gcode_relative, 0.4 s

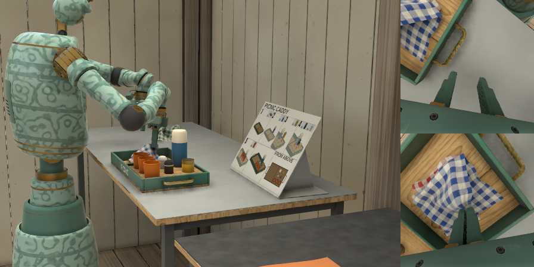R 384 -195 89, -9 5 -99, 47 88 0, 2. L 372 -17 127, -13 -8 -99, -38 93 -3, 36. Base. Camera -256 -2318 556, 36 91 -19, 93 -37 0

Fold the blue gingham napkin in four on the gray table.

T1 G91 G1 X-13.4 Y-8.8 Z8.6 A0.0 B-0.3 C-13.6 S1.4
T2 G91 G1 X7.3 Y-15.2 Z-3.2 A-0.8 B-0.4 C-5.6 S36.1
